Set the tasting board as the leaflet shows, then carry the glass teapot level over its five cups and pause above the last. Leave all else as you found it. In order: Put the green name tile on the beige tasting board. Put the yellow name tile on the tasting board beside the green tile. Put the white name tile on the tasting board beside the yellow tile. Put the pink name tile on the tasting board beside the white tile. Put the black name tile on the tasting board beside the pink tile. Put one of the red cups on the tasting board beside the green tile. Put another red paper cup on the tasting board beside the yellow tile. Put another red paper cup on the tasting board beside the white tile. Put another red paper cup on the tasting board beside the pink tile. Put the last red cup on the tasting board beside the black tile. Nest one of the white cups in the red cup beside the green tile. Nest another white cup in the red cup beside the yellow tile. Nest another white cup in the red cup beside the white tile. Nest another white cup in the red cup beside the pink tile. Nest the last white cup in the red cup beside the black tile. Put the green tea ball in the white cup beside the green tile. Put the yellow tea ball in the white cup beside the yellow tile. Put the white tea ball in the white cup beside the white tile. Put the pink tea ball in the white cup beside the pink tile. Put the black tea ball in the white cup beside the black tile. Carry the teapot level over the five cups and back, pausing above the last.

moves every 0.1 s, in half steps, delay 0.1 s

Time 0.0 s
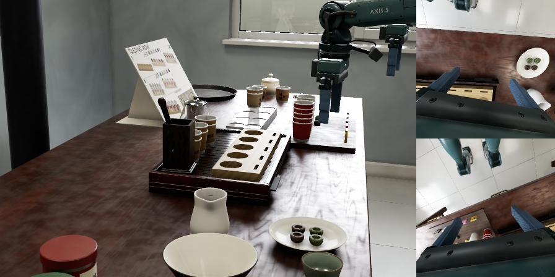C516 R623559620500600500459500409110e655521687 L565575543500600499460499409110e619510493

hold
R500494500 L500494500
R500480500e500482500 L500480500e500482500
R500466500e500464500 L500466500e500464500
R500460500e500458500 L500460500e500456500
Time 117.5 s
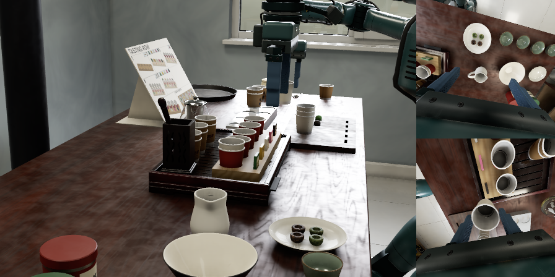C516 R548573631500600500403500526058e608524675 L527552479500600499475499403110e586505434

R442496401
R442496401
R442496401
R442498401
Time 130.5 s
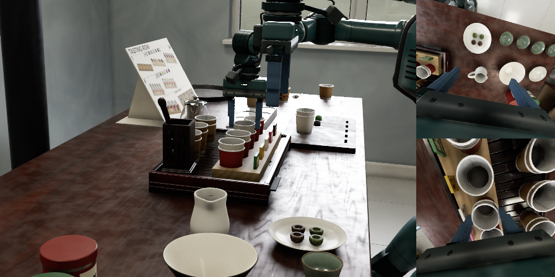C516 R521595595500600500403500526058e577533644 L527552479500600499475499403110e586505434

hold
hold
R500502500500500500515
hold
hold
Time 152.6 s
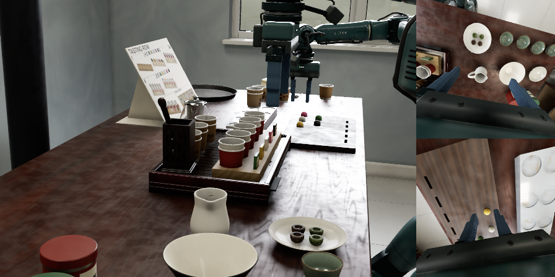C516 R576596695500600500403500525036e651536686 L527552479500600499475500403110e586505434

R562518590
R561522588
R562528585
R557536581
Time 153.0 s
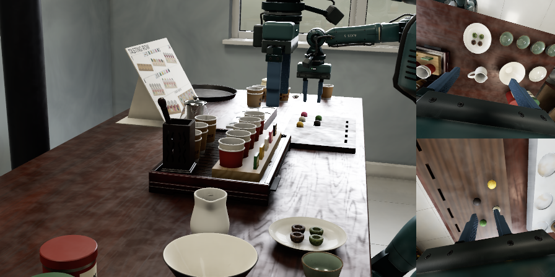C516 R590601713500600500403500526036e659537685 L527552479500600499475500403110e586505434

R550542571
R531542543
R512536514
R501520502
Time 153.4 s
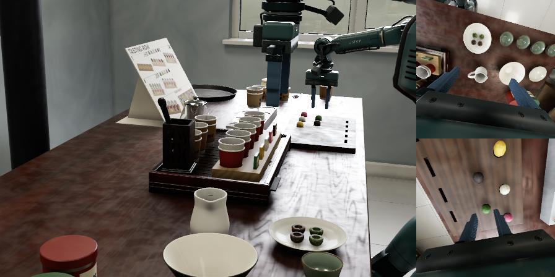C516 R597610723500600500403500526036e659537685 L527552479500600499475500403110e586505434

hold
hold
R499500498
hold
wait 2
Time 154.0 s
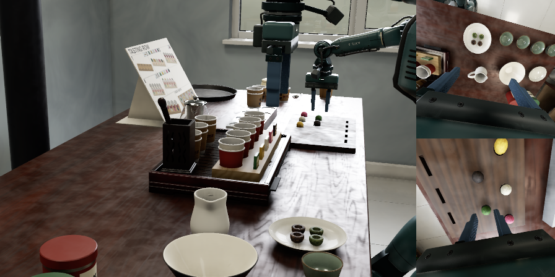C516 R597610723500600500403500526036e659537685 L527552479500600499475499403110e586505434

R498518501
R499536503
R498542501
R500534500
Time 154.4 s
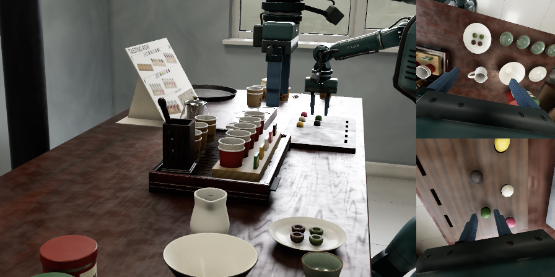C516 R596616724500600500403500526036e657538685 L527552479500600499475499403110e586505434

R500520500
hold
hold
R500500500500500500481
hold
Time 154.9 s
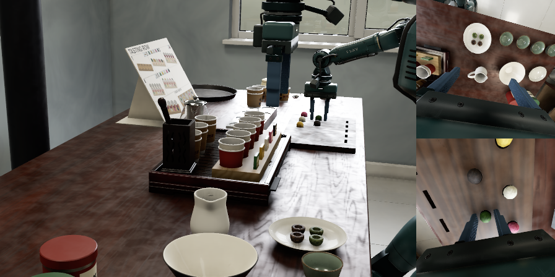C516 R596619724500600500403500526036e656539686 L527552479500600499475499403110e586505434

hold
hold
hold
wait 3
R500490500
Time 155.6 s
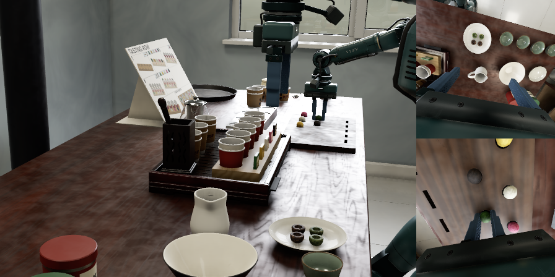C516 R596619724500600500403500526021e656539686 L527552479500600499475499403110e586505434

R499472498
R494442488
R487418475
R481404463
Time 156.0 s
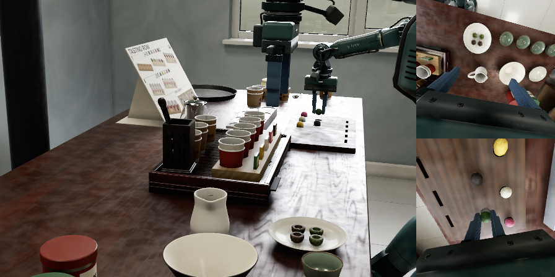C516 R595608721499600500403499526021e659537685 L527552479500600499475499403110e586505434

R474402453
R470410441
R464420431
R458434418
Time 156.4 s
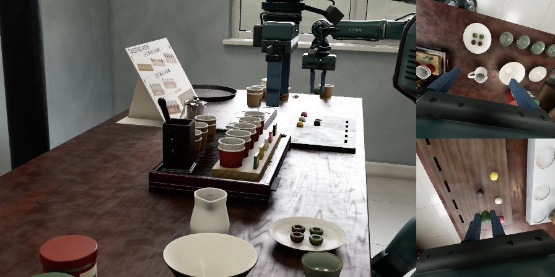C516 R589588709499600501403499526021e660536685 L527552479500600499475499403110e586505434

R454448411
R451462406
R449476400
R448488399
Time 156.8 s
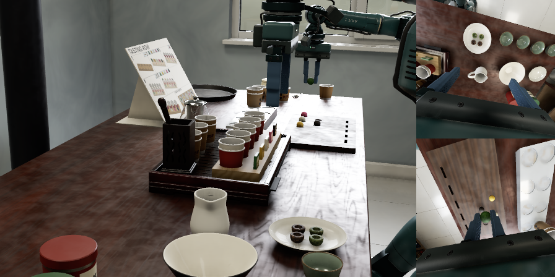C516 R578579689500600501403500526021e653535686 L528552479500600499475499403110e586505434

R450496398e444490500
R450498398e438486498
R448498399
R448500399
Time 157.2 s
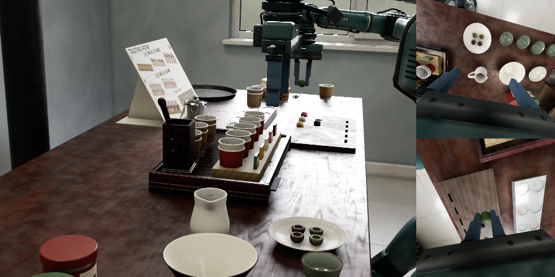C516 R567578667500600501403500526021e639533686 L528552479501600499475499403110e586505434

R447500397
R450502398
R450500398
R448500399e411488467
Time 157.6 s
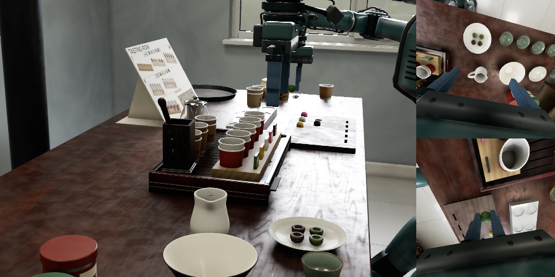C516 R556579645500600500403500526021e621532682 L527552479500600499475499403110e586505434

R448500399
R448500399
R448500399
R448500399
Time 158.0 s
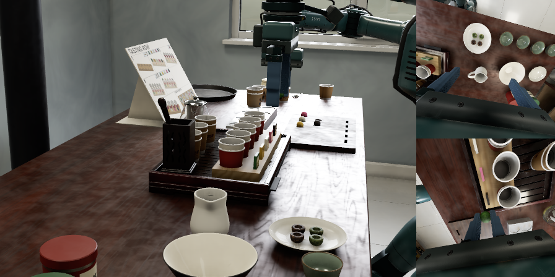C516 R545579623500600500403500525021e601530672 L527552479500600499475499403110e586505434

R450500398
R450500398
R448500399
R448500399
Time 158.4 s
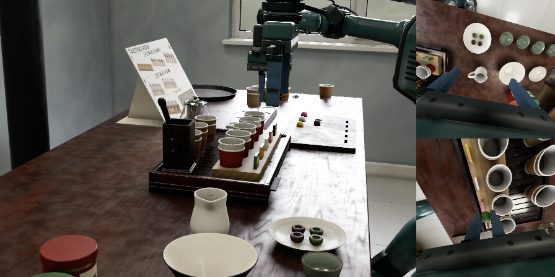C516 R534578601501600500403501526021e585530656 L527552479500600499475499403110e586505434

R448500399
R448500399
R448500399
R446506400
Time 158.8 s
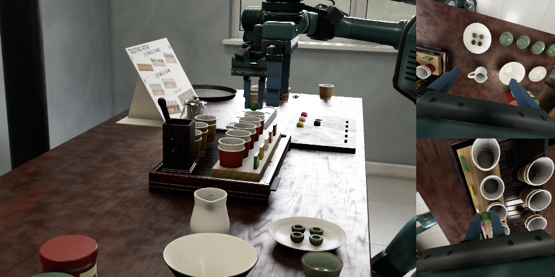C516 R523578579501600500403501526021e573529634 L527552479500600499475499403110e586505434

R447514401
R450526407
R456536419
R474540453
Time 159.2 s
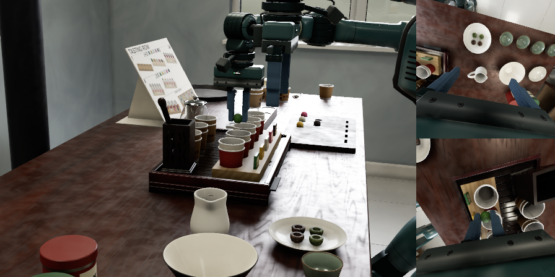C516 R513584559501600500403501526021e569532609 L527552479500600499475499403110e586505434

R490536485
R496520502
R499508503
hold
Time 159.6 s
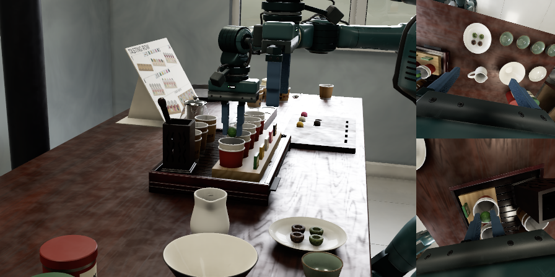C516 R512589557500600500403500526021e569534606 L527552480500600499475499403110e586505434

hold
hold
R499520503
R500540504
R499548503
